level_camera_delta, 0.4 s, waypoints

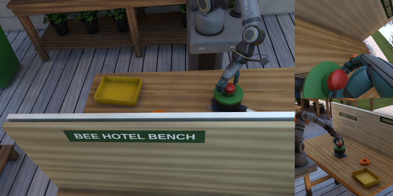R 221 792 732, 0 100 0, -86 0 -51, 53, tips 13 7 105, 18 72 105, 3 72 106. Base. Camera 918, -10 74 67, 99 13 0

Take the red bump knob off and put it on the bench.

R502501501500625500499t500499500i500500500m500499500 B500500500
